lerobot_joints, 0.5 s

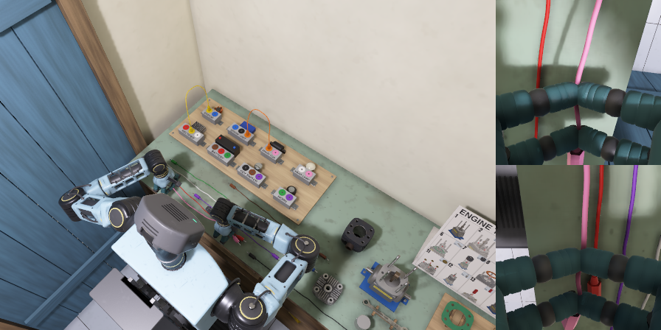R joints 71 7 -96 108 67 -88 101, 300 65 34, 4 1 -100, 100 2 4, 0, tips 19 -4 108, 19 6 108, -19 4 110, -19 -5 110. L joints -44 57 31 133 59 -91 28, 298 393 34, 5 2 -100, -99 -11 -5, 0, tips 19 4 110, 19 -6 110, -19 -4 110, -19 5 110. Torso joints 699. Base. Camera -43 -369 1408, 39 35 -85, 63 -77 -3
{"right_j1.pos": 70.9, "right_j2.pos": 7.0, "right_j3.pos": -96.1, "right_j4.pos": 108.0, "right_j5.pos": 67.0, "right_j6.pos": -87.9, "right_j7.pos": 101.2, "right_grip.pos": 0, "right_thumb_x.pos": 18.6, "right_thumb_y.pos": -3.6, "right_thumb_z.pos": 108.3, "right_index_x.pos": 18.6, "right_index_y.pos": 6.0, "right_index_z.pos": 108.5, "right_middle_x.pos": -18.6, "right_middle_y.pos": 4.1, "right_middle_z.pos": 109.8, "right_ring_x.pos": -18.6, "right_ring_y.pos": -5.5, "right_ring_z.pos": 109.9, "left_j1.pos": -43.8, "left_j2.pos": 57.2, "left_j3.pos": 30.7, "left_j4.pos": 132.7, "left_j5.pos": 58.9, "left_j6.pos": -91.1, "left_j7.pos": 27.7, "left_grip.pos": 0, "left_thumb_x.pos": 18.6, "left_thumb_y.pos": 4.5, "left_thumb_z.pos": 109.7, "left_index_x.pos": 18.6, "left_index_y.pos": -5.9, "left_index_z.pos": 109.6, "left_middle_x.pos": -18.6, "left_middle_y.pos": -4.4, "left_middle_z.pos": 110.4, "left_ring_x.pos": -18.6, "left_ring_y.pos": 5.1, "left_ring_z.pos": 110.2, "t1.pos": 699.0, "forward.pos": 0.0, "left.pos": 0.0, "turn_left.pos": 0.0}

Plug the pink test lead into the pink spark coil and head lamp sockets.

{"right_j1.pos": 69.7, "right_j2.pos": 34.9, "right_j3.pos": -82.9, "right_j4.pos": 119.1, "right_j5.pos": 70.9, "right_j6.pos": -60.7, "right_j7.pos": 74.5, "right_grip.pos": 0, "right_thumb_x.pos": 18.6, "right_thumb_y.pos": 13.7, "right_thumb_z.pos": 90.1, "right_index_x.pos": 18.6, "right_index_y.pos": -18.6, "right_index_z.pos": 79.2, "right_middle_x.pos": -18.6, "right_middle_y.pos": -20.9, "right_middle_z.pos": 76.8, "right_ring_x.pos": -18.6, "right_ring_y.pos": 19.5, "right_ring_z.pos": 77.5, "left_j1.pos": -22.7, "left_j2.pos": 58.3, "left_j3.pos": 22.0, "left_j4.pos": 134.8, "left_j5.pos": 63.2, "left_j6.pos": -82.6, "left_j7.pos": 56.1, "left_grip.pos": 0, "left_thumb_x.pos": 18.6, "left_thumb_y.pos": -14.9, "left_thumb_z.pos": 88.1, "left_index_x.pos": 18.6, "left_index_y.pos": 18.7, "left_index_z.pos": 77.1, "left_middle_x.pos": -18.6, "left_middle_y.pos": 21.3, "left_middle_z.pos": 75.3, "left_ring_x.pos": -18.6, "left_ring_y.pos": -20.3, "left_ring_z.pos": 75.9, "t1.pos": 699.2, "forward.pos": 0.0, "left.pos": 0.1, "turn_left.pos": 0.0}
